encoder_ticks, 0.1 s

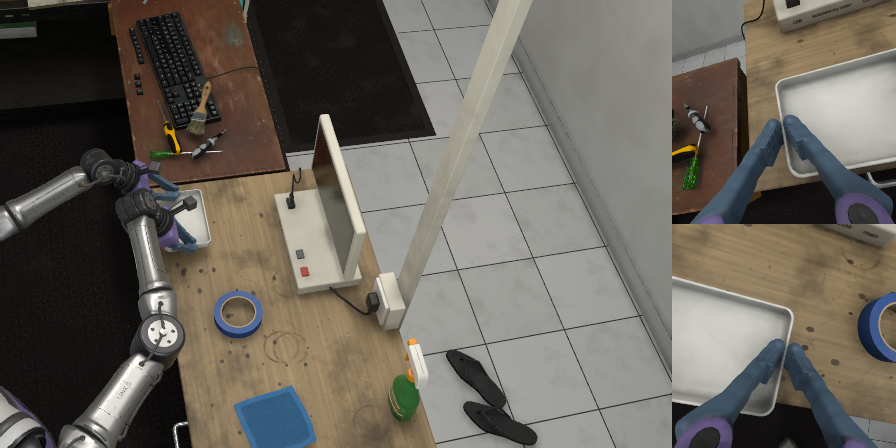R joints 82 -2 -77 48 -137 95 90, 681 -78 63, 37 -37 -85, -70 -71 0, 2. L joints 70 3 -41 38 -117 53 -30, 780 45 63, 55 -55 -63, -71 -71 0, 2. Torso joints 107. Camera -200 -753 1794, 54 20 -82, 51 -85 12
2982,2021,1169,2589,492,3134,3077,2,2840,2082,1578,2479,712,2648,1712,2,107

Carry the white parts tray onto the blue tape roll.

2965,2115,1172,2730,499,3171,3105,0,2819,2074,1549,2545,672,2645,1795,0,107
